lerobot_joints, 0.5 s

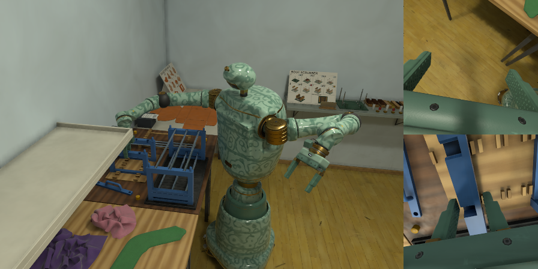R joints 96 40 -93 65 -122 102 34, 607 -325 134, 0 0 -100, -65 -76 0, 36. L joints 86 147 -63 130 140 -70 -9, 243 526 343, 63 0 -78, -18 -97 -15, 110. Torso joints 287. Base. Camera 1040 1116 1004, -48 -75 -46, -85 53 2
{"right_j1.pos": 96.2, "right_j2.pos": 40.1, "right_j3.pos": -92.7, "right_j4.pos": 65.3, "right_j5.pos": -122.0, "right_j6.pos": 102.1, "right_j7.pos": 33.9, "right_grip.pos": 33, "left_j1.pos": 86.5, "left_j2.pos": 146.8, "left_j3.pos": -63.0, "left_j4.pos": 129.5, "left_j5.pos": 140.0, "left_j6.pos": -70.3, "left_j7.pos": -9.2, "left_grip.pos": 100, "t1.pos": 287.1, "forward.pos": 0.0, "left.pos": 0.0, "turn_left.pos": 0.0}

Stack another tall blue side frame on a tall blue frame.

{"right_j1.pos": 97.2, "right_j2.pos": 40.4, "right_j3.pos": -93.0, "right_j4.pos": 65.9, "right_j5.pos": -122.0, "right_j6.pos": 103.1, "right_j7.pos": 33.3, "right_grip.pos": 0, "left_j1.pos": 86.5, "left_j2.pos": 146.8, "left_j3.pos": -63.0, "left_j4.pos": 129.5, "left_j5.pos": 140.1, "left_j6.pos": -70.4, "left_j7.pos": -9.3, "left_grip.pos": 100, "t1.pos": 287.1, "forward.pos": 0.1, "left.pos": 0.2, "turn_left.pos": 0.0}
